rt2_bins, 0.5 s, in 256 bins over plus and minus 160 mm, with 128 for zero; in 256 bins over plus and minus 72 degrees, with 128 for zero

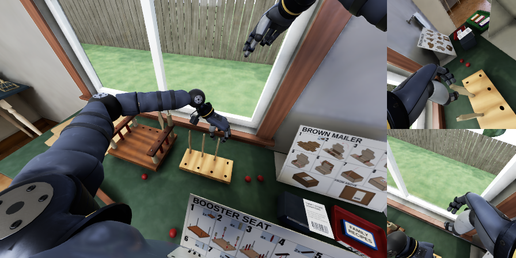R 645 71 552, -1 39 -92, 99 11 3, 26, tips 15 26 124, 24 67 125, 6 67 125, -10 40 66, -21 39 60. L 533 92 209, 0 -5 -100, -16 99 -5, 23, tips 15 -28 124, 23 -65 125, 6 -66 125, -10 -40 66, -21 -38 59. Base. Head 24 46. Camera 123 33 680, 64 29 -71, 41 -91 0

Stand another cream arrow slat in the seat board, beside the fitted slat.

0 128 128 128 128 128 128 186 128 128 128 128 128 128 128 128 128 128 128 128 128 128 128 129 126 93 128 127 127 195 128 128 128 128 128 128 128 128 128 128 128 128 128 128 128 128 128 128 128 128
